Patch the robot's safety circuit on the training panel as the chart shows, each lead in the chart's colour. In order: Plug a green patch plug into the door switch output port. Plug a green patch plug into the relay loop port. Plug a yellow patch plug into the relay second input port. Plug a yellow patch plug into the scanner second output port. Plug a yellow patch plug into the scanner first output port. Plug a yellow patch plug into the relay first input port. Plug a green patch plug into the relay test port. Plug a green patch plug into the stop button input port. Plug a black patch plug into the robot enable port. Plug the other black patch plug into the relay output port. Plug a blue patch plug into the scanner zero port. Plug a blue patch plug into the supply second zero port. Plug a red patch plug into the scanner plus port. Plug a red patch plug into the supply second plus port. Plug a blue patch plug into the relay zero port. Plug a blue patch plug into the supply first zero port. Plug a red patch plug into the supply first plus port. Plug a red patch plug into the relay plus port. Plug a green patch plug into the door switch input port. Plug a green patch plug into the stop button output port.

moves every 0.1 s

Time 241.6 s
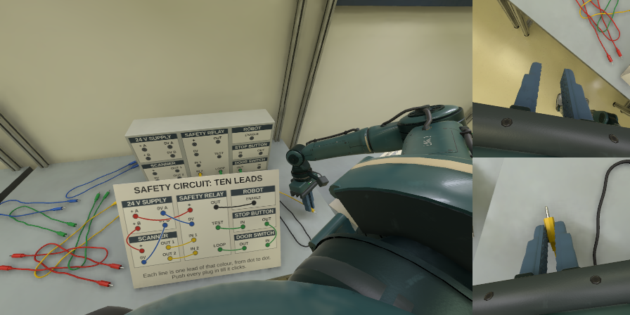C540 R570640342530588463423499436011e598546323 L371559229474590534580500560025e395549147 E463540

R479482503500520500500
R472487504500526499500
R467491504499530499500
R465494505499533500500
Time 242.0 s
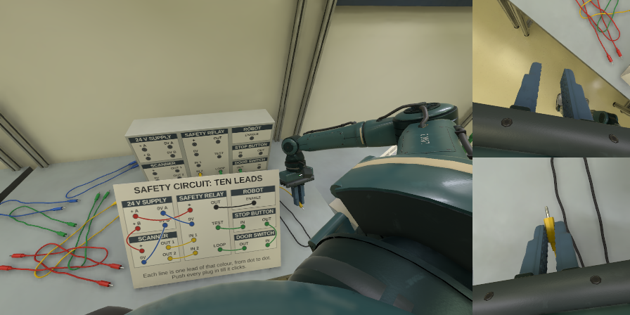C540 R557635344513587453404500472011e596546325 L371559228474590534580500560025e395549147 E463540

R465495506500533500500
R465494506500533500500
R465494506500533500500
R463494507501533499500
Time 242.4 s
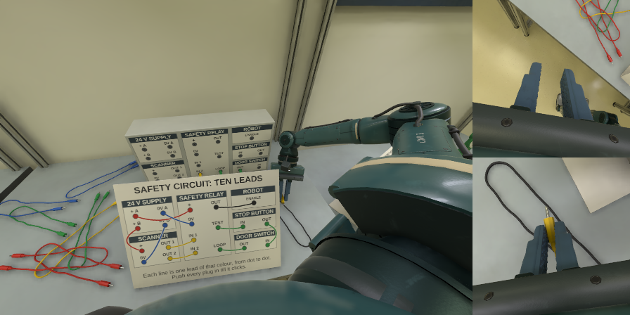C540 R542632347489588453402500521011e594546327 L371559229474590534580500560025e395549147 E463540

R462493508501533499500
R459490510501533499500e497497503
R458489511501533499500e497495503
R457489511501533499500e495497504
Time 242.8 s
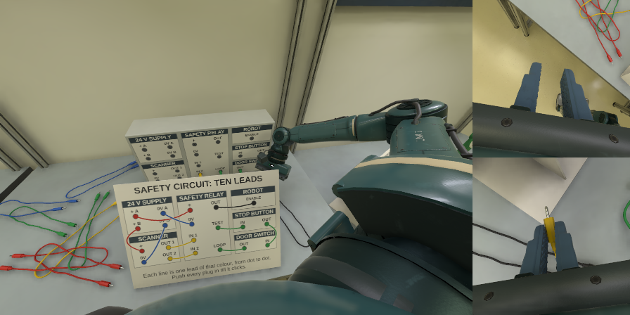C540 R524628351470588464424500565011e592546328 L371559228474590534580500560025e395549147 E463540

R457489511501533498500e494497505
R457489512502533498500e493495506
R458489512502533498500
R458488512501533498500
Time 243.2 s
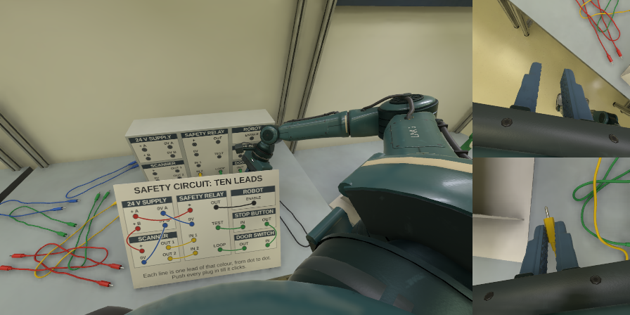C540 R506623356459590484463500593011e589544331 L371559228474590534580500560025e395549147 E463540

R458488513500533498500
R459489513500534498500
R459489512500534498500
R460488512500533498500e465486516
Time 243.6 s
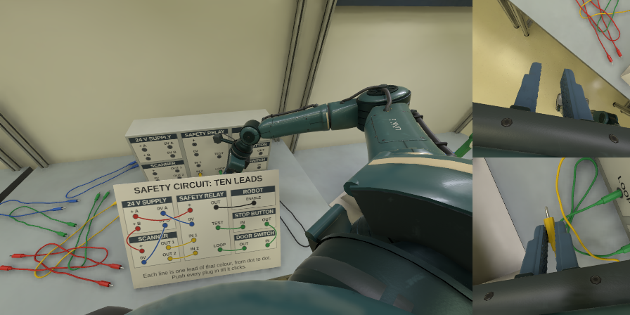C540 R488618361459591504512501599011e579542337 L371559228474590534580500560025e395549147 E463540

R460488512500533498500e460486516
R461491512499534498500e457489514
R460495511499534498500
R459500509500534500500
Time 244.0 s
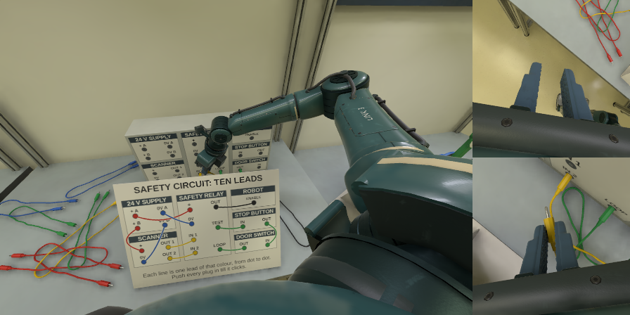C540 R470614366467592522557501582011e560536343 L371558228474590534580500560025e395549147 E463540

R458506506502534501500
R458514504503534502500
R458518503503533503500
R461520502504531502500
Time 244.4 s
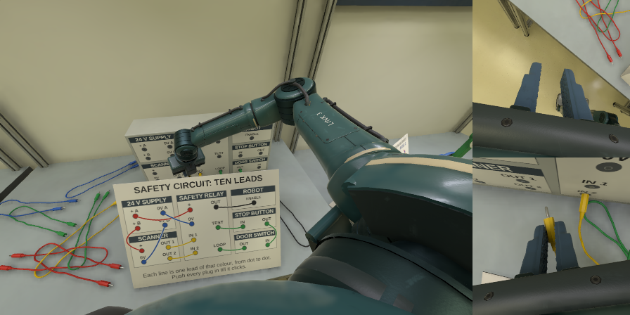C540 R453621368480590538589501546011e535540344 L371558228474590534580500560025e395549147 E463540

R465521502504528502500e444517488
R474524502503521501500
R483527502502514501500
R492527502501507501500
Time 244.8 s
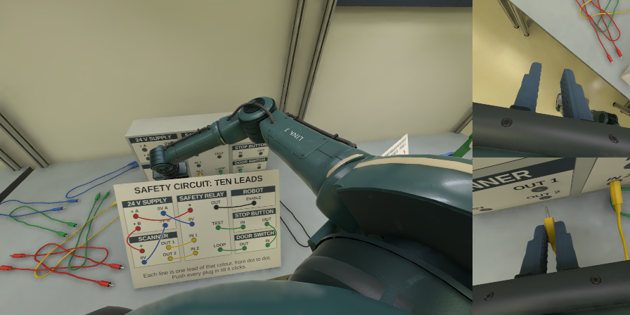C540 R442631369490588546598501520011e516549339 L371559228474590534580500560025e395549147 E463540

R498524502
R501517502
R500511500
hold
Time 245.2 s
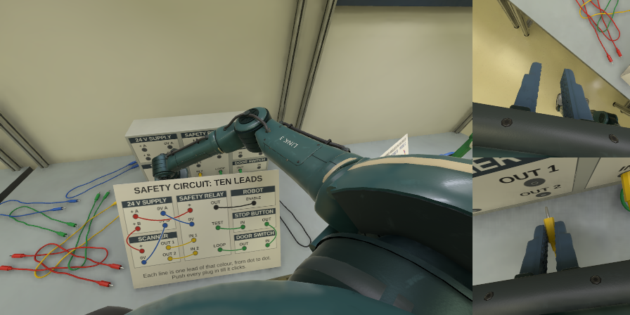C540 R442638369490588546598501519011e513554337 L371559228474590534580500560025e395549147 E463540

R500502500
hold
hold
R500500500500501500500
R500500502
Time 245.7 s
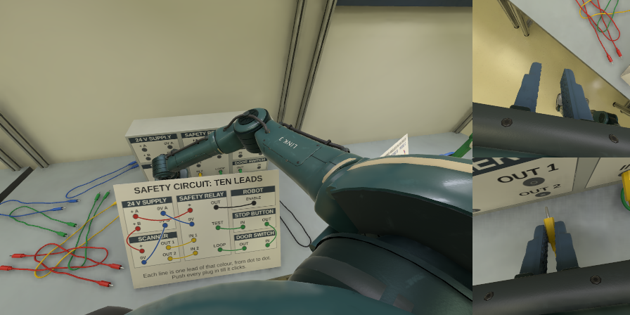C540 R442638370490588546598501519011e513555337 L371559228474590534580500560025e395549147 E463540

R499501504501502500500
R498502506502502500500
R498501506
R499500506
